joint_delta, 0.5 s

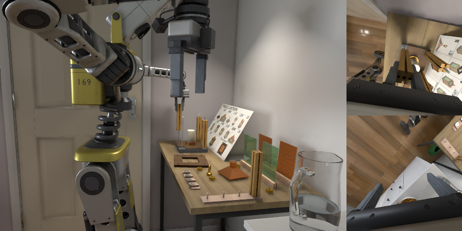R joints 42 113 -24 116 -66 100 -138, 268 -442 1183, 0 0 -100, 44 90 0, 110. L joints 74 104 -80 95 -87 85 89, 281 579 1021, 0 0 -100, 99 13 0, 28. Torso joints 485. Base. Camera 232 -939 1199, 1 99 -14, 100 0 2

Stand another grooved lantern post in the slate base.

R501501497501499498500500 L479473391479493369500487 B500500500
